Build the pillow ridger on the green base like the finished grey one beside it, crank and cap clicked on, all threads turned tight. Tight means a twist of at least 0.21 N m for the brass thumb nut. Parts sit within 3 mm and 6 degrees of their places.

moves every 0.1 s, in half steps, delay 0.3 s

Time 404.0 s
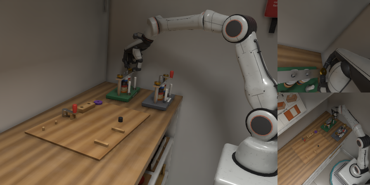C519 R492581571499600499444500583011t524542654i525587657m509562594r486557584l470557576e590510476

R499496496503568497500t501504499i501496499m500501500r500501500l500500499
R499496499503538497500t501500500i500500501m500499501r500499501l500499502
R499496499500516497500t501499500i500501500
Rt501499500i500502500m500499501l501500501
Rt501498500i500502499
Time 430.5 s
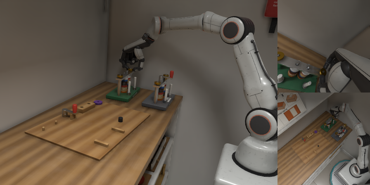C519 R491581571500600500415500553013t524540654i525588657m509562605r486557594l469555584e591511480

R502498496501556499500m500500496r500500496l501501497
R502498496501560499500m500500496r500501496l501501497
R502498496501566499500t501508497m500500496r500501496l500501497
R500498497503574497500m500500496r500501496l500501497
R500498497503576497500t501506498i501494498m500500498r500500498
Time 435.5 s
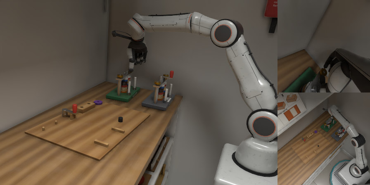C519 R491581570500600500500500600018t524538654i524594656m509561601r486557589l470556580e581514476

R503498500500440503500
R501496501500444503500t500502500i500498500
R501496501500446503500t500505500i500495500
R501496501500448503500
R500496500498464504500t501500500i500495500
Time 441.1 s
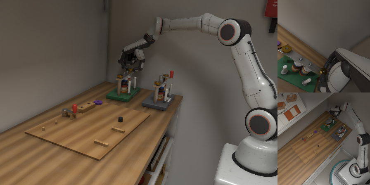C519 R491581571500600500407500536010t524543653i525588655m509561600r486557590l470556581e590513484

R501496499503532500500m500500496r499501496l500501497
R503496497501530499500m500500496r499501496l500501497
R501496499501530499500t505519492m500501496r500501497l500501497
R501496499501532499500
R503496497501532499500t507519492m500502498r500502498l500501498
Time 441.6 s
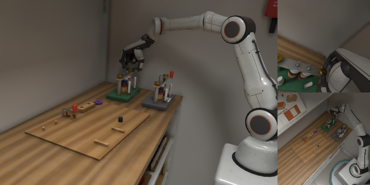C519 R491581571499600500418499557009t522544654i527587656m509562594r486558584l470558576e591511480

R503496497500532500500
R501496499500532500500
R501496499501532499500t509519492r499502499
R503496497501530499500
R503496497501526499500
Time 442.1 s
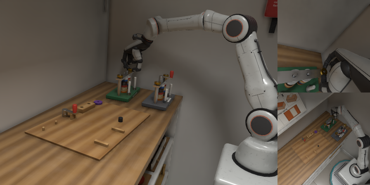C519 R491581571499600500438500579010t520544654i528587656m509564590r486559580l469559572e591509476

R501496499501520499500
hold
R501496499500504500500
hold
Rt510520491i501483492m500500499
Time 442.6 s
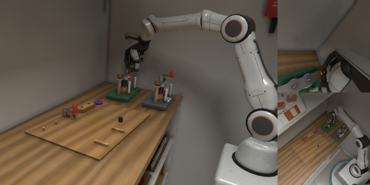C519 R491581571500600501459499591010t520544654i528587656m509564590r485561579l469559572e589510475

hold
hold
hold
R500496497
hold
Rt511520491
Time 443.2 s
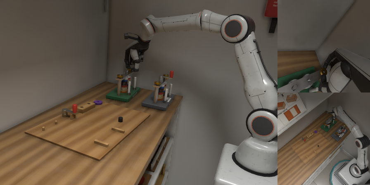C519 R491581571500600501460499592010t521544654i527587656m509564589r485561579l469559572e589510475

R501496499
hold
Rt505510496i500491496
Rt499500500i500499500
Rt499499500i500501500
Rt499499500i500501500
Rt500499499i500502499
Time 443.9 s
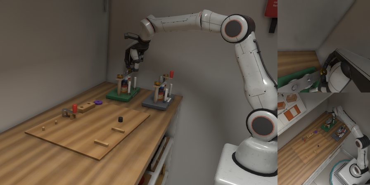C519 R491581571499600501460499592011t522543654i527587656m509564589r485561579l469559572e589510475

R504496502500500500500t500498499i500502499
R504494502500496500500t500496499i500503499
R503496500500494500500t500497500
R503498500500482500500t501499501i499502501m500499505r500498503l501498503
R503500500499462499500t502501501i498502501m500499508r501499505l500498505
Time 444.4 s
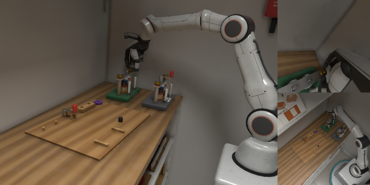C519 R492580571500600501459499591017t521539654i527591656m509564589r485561579l469559572e589510475

R501498501500452500500t503501501m500499508r501496507l501496506
R500498500500450503500m500500509r501498508l500498507
R501498501499450501500m500500508r499499506l501500505
R501498501499452501500m500500507r499501505l501501504
R500498500499452501500i499500500r499500503
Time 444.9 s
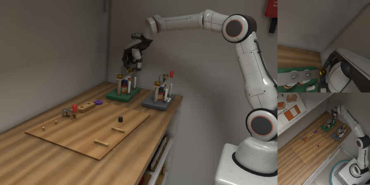C519 R491580571501600501435500576018t523539655i525594656m509562597r487557586l469556578e590510476

R500496500500452503500r500500503l500500502
R500498500499460501500l500499502
R501500499499474501500r500500501
R501500499499488501500
hold
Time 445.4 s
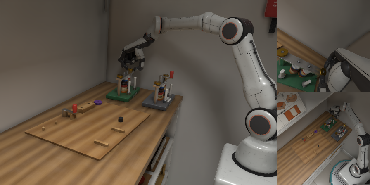C519 R491580571501600501407500536018t524539655i524594656m509562605r486557593l469556584e590513484

hold
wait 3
R501500499
hold
hold
hold
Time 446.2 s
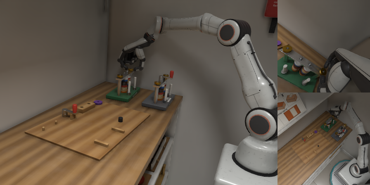C519 R491580571500600501405500531018t524539655i524594656m509562605r486557594l469555585e590514485

R503498497
R502500496t501503500i501497500
Rt501505500i501495500
hold
Rt500503500i500495500
Rt500498500i500499500
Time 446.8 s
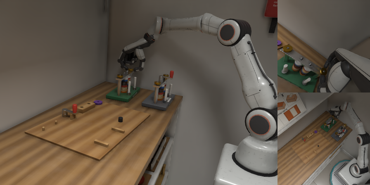C519 R491581571500600501405500531016t524540655i525593657m509562605r486557594l469555585e590514485

R501498499500502500500t500505497i501493497m500500498r500500498l501501498
Rt501514494i502486493m500499495r500500496l501501496
R501498499500506500500t502520491i503481490r500500496
R501498499500512500500t502518492m500500495r500500496l501501496
R503496497501518501500t503520492i504481491m500500495r500500496l501501496
R504496499501524501500t503520492r500501496
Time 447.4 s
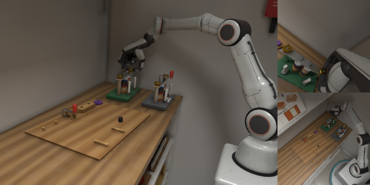C519 R491581571500600500405500533010t524543654i525588656m509562602r486557591l470556582e590514485

R503496500500528500500m500500496r500501496l500501497
R501496499500528500500m500500496r500501496l500501497
R503496497501528499500
R503496497501528499500m500501496r500501496l500501497
R503496500501528499500
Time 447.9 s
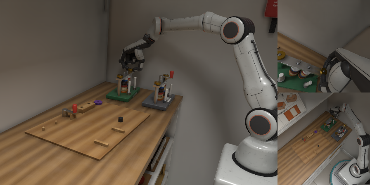C519 R491581571500600500414500552009t522544654i527587656m509562595r486558585l470558576e591512481

R503496500501526499500
R503496500501522501500t509519492m500502498r499502498l500501499
R503496500501516501500
R503498497500510500500t510520491m500501499r499502499
hold
